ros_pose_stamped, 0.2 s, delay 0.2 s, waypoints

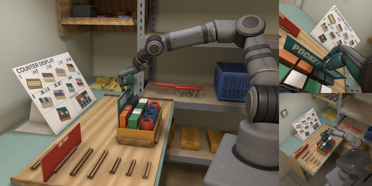R 553 -55 169, 2 0 -100, 99 13 2, 0, tips 12 31 105, 14 45 106, 5 37 56. Base. Camera 77 688 461, 46 -83 -32, -87 -49 1
pose: {position: {x: 0.5529, y: -0.0552, z: 0.1688}, orientation: {x: 0.659, y: 0.752, z: 0.005, w: 0.007}}
gripper: {position: 0.0000}
thumb: {thumb_x: 0.0121, thumb_y: 0.0307, thumb_z: 0.1050}
index: {index_x: 0.0138, index_y: 0.0450, index_z: 0.1057}
middle: {middle_x: 0.0050, middle_y: 0.0371, middle_z: 0.0557}
base: {forward: 0.0000, left: 0.0000, turn_left: 0.000}

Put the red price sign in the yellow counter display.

pose: {position: {x: 0.5567, y: -0.0416, z: 0.2188}, orientation: {x: 0.659, y: 0.752, z: 0.005, w: 0.007}}
gripper: {position: 0.0075}
thumb: {thumb_x: 0.0121, thumb_y: 0.0250, thumb_z: 0.1050}
index: {index_x: 0.0128, index_y: 0.0533, index_z: 0.1058}
middle: {middle_x: 0.0050, middle_y: 0.0361, middle_z: 0.0587}
